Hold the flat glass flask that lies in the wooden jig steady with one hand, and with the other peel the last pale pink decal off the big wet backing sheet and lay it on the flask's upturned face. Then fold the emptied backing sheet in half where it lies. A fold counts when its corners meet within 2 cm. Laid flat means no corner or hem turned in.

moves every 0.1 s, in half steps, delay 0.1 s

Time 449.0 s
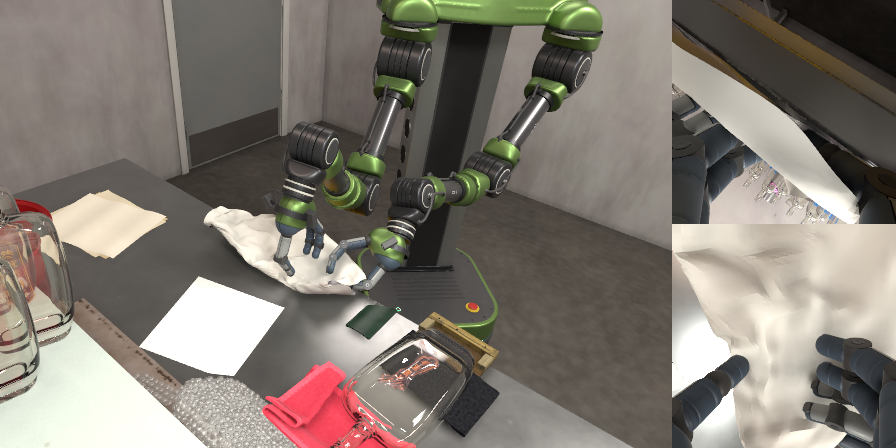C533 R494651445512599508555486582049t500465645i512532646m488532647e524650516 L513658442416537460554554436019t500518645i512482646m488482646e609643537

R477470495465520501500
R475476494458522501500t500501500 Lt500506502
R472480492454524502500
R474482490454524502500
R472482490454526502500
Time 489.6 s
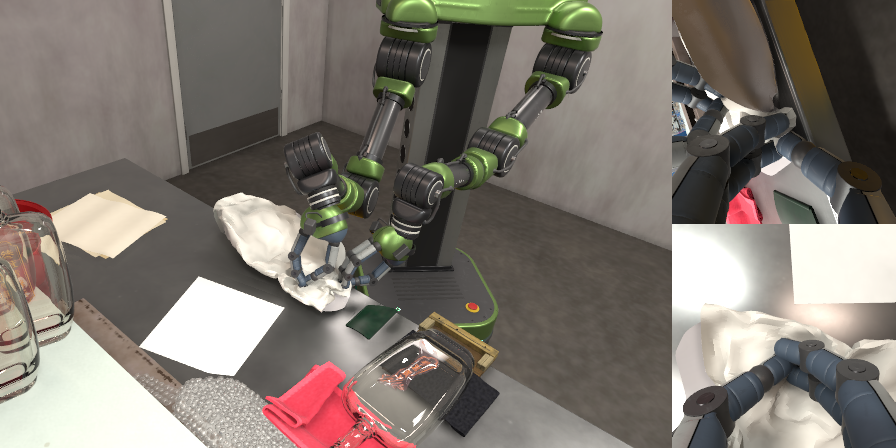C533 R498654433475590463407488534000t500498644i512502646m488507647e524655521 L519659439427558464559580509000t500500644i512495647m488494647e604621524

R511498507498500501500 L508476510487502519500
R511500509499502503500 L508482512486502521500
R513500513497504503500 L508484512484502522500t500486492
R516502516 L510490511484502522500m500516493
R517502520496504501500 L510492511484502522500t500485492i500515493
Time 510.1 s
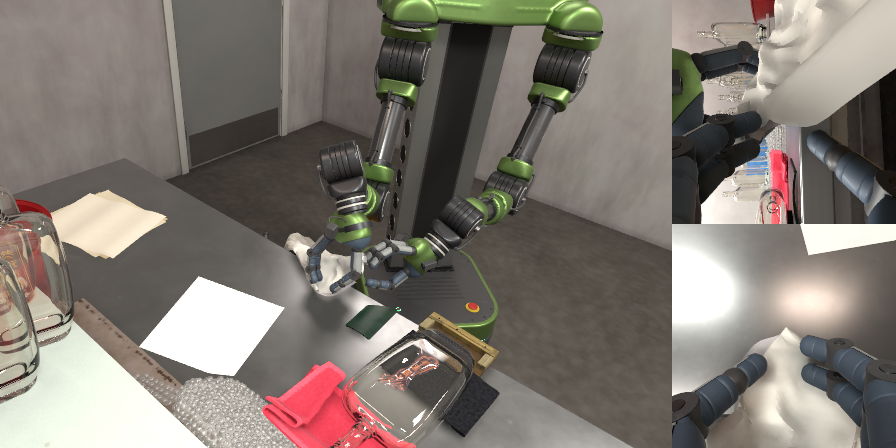C533 R508659438467589470415486551024t500479645i512520647m488520647e533661526 L532659448412504453509599493034t500526646i512475647m488475646e627659545

hold
hold
hold
hold
hold
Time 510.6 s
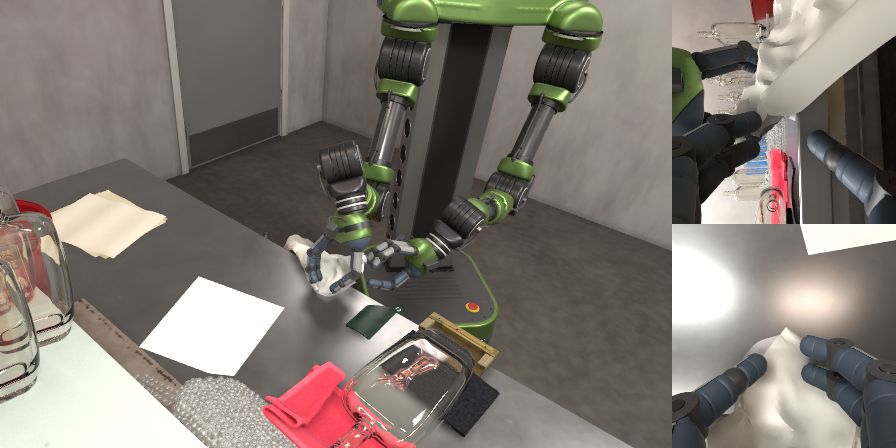C533 R508659438467589470415486551024t500479645i512520647m488520647e533661526 L532660448412504453509599493034t500526646i512475647m488475646e628660545

Rt500500501
hold
hold
Rt500501500
Rt500500499
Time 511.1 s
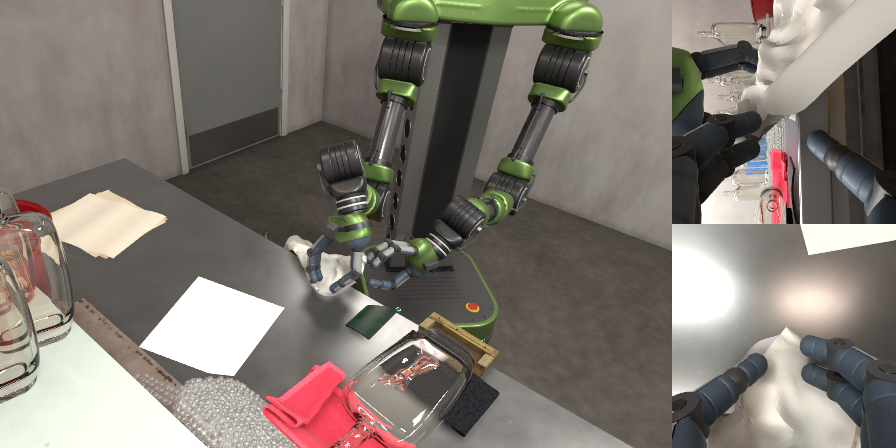C533 R508658438467589470415486551024t500479646i512520647m488520647e533661526 L532660448412504453509599493034t500526646i512475647m488475646e628660545

L496500499
L489502497
Rt500499501 L484502495
L482502495
Ri500500499 L482502495
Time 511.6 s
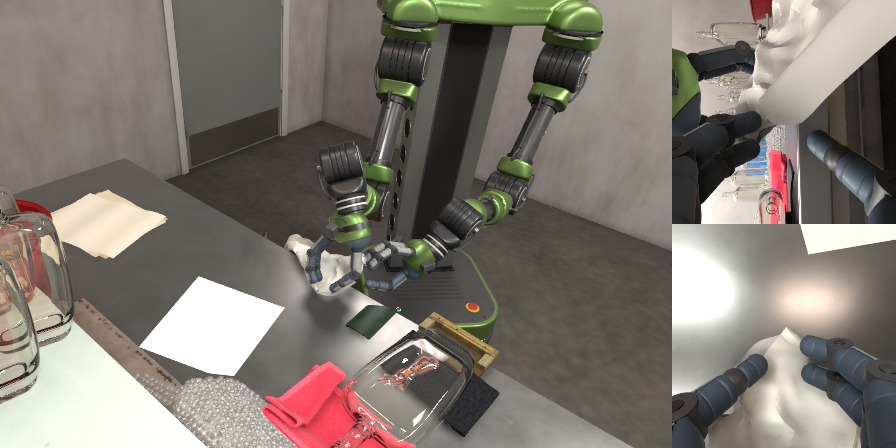C533 R508659438467589470415486551024t500479645i512520647m488520647e533662526 L531660448412504453508599493034t500526646i512475647m488475646e627659544

L484502495
L484502495
L484500495
Rt500499501 L484500497
L484500497
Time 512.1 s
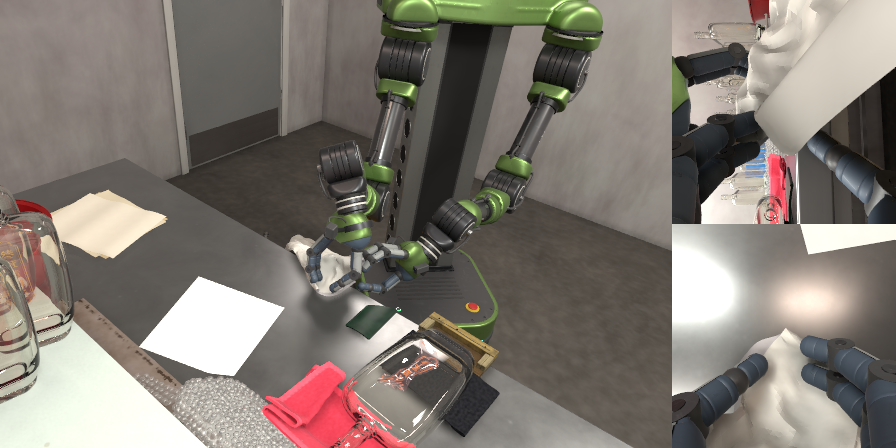C533 R508659438467590470415486551024t500479645i512520646m488520647e533661526 L527661446412504453508599493034t500526646i512475647m488475646e625657543

L484500497
L486500496
L491500497
hold
hold
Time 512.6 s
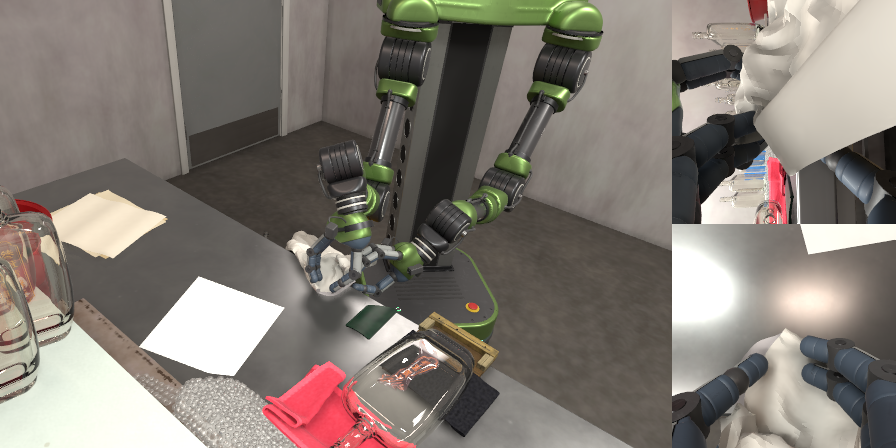C533 R508659438467590470415486551024t500479645i512520646m488520647e533661526 L524661445412504453508599493034t500526646i512475647m488475646e623655541

hold
Rt500498501
hold
hold
hold
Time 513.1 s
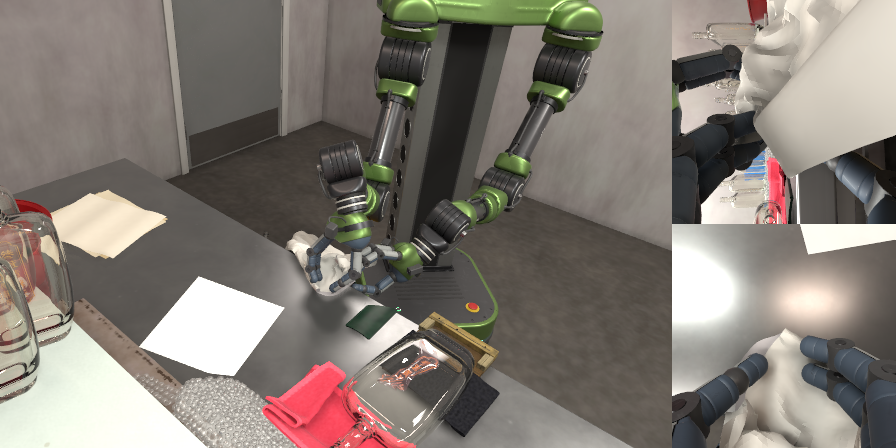C533 R508659438467590470415486551024t500479646i512520646m488520647e533661526 L524661445412504453508599493034t500526646i512475647m488475646e623655541

Rm500499500
hold
hold
L498498501i500500499
L494500502
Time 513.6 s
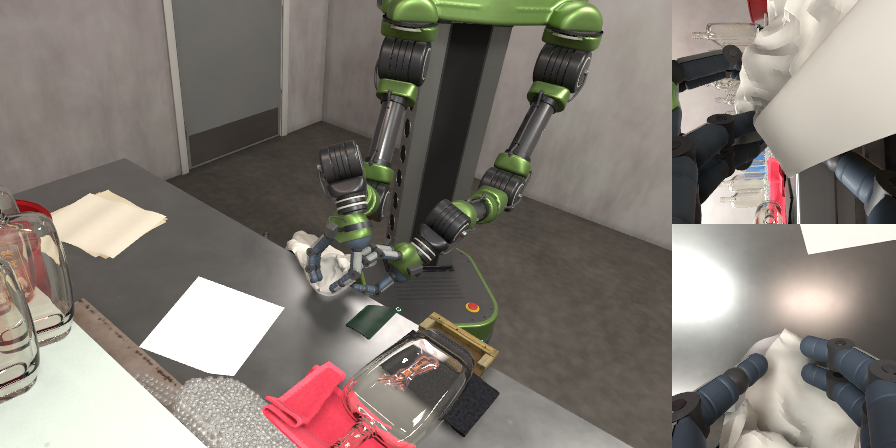C533 R508659438467590470415486551024t500479646i512520646m488520647e533661526 L524661445412504453508599493034t500526646i512475647m488475646e623655541

L492500501
hold
Rt500498501 L496500501
Li500499501
hold
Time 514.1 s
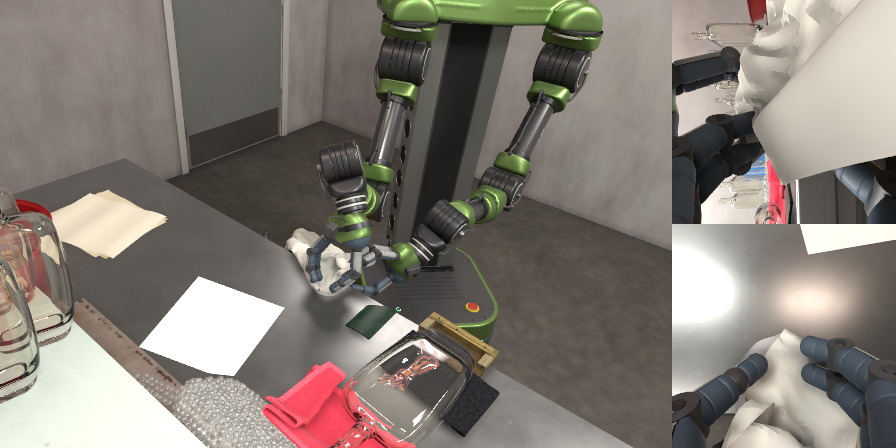C533 R508659438467590470415486551024t500479646i512520646m488520647e533661526 L523661445412504453508599493034t500526646i512475646m488475646e622655541

hold
Lt500499500
Lt500495500i500505500m500504500
hold
Lt500495500i500505500m500504500
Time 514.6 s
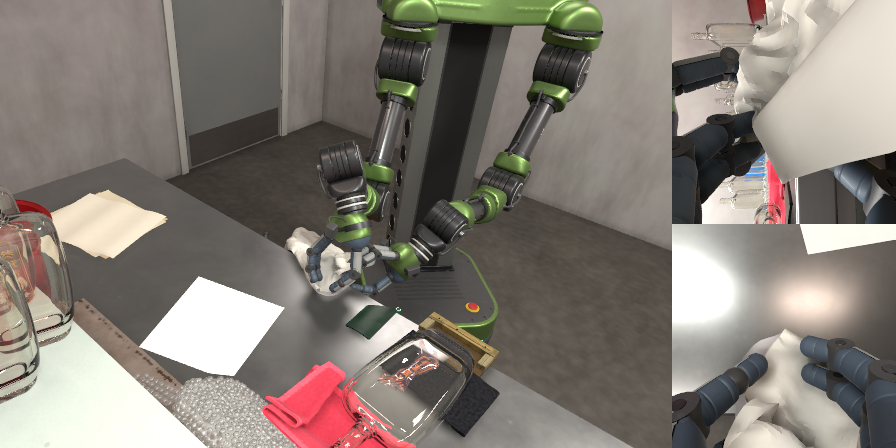C533 R508658438467590470415486551024t500479646i512520646m488520647e533661526 L523661445412504453508599493030t500524646i512476647m488477646e622655541

Lt500495500i500505500m500504500
Lt500495500i500505500m500504500
Lt500495500i500505500m500504500
Rt500497501 Lt500495500i500505500m500504500
Lt500495500i500505500m500504500
